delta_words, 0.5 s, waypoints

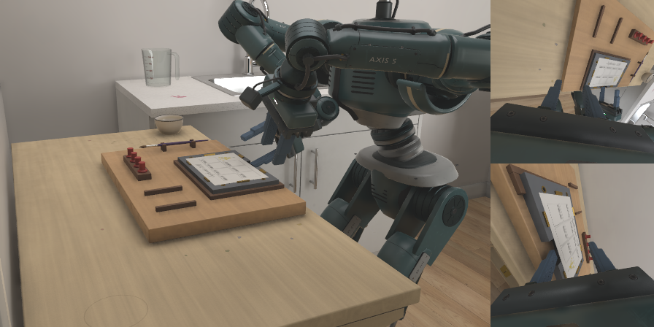R 16 346 1149, -84 34 -42, -31 -94 -15, 62. L 50 259 871, -19 88 43, -36 -47 81, 40. Base. Camera 427, 0 31 95, 100 0 0

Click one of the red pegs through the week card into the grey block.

R left 2 up 31 tipaway 3 tipright 5 close 5 L right 0 B500500500
